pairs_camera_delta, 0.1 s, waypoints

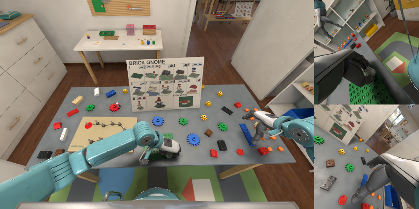R 400 106 538, 0 62 78, 15 -78 61, 96, tips 15 -12 123, 21 106 124, 4 106 125. L 57 233 591, 1 62 79, -100 3 -1, 23, tips 15 -27 124, 24 -65 125, 7 -66 125. Base. Head 0 52. Camera 633, 0 -62 -78

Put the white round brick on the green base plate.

R: position x=+0 y=+0 z=+0 thumb thumb_x=+0 thumb_y=+0 thumb_z=+0 index index_x=+0 index_y=+0 index_z=+0 | L: position x=-4 y=+10 z=+9 rotation rx=-0.6 ry=-0.6 rz=-0.1 grip=-15 thumb thumb_x=+4 thumb_y=-31 thumb_z=-12 index index_x=-3 index_y=+17 index_z=-5 middle middle_x=-1 middle_y=+16 middle_z=-6 | base forward=+0 left=+1 turn_left=+0.0 | head pan=-0.3 tilt=+0.1
